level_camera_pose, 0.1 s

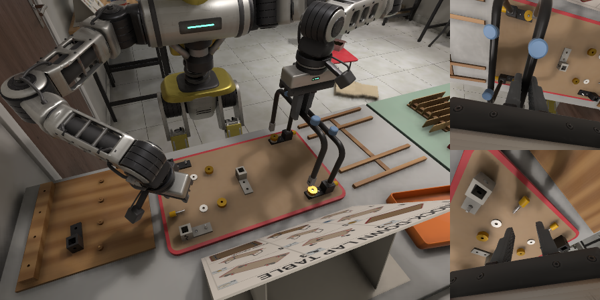R -132 521 345, 8 95 29, -97 0 26, 38. L 175 374 482, 0 100 0, -95 0 -32, 13. Base. Camera 591, -1 72 69, 100 2 0
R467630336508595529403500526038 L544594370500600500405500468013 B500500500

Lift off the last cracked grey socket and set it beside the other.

R470630327499596529400500498038 L544593370500600500405500468000
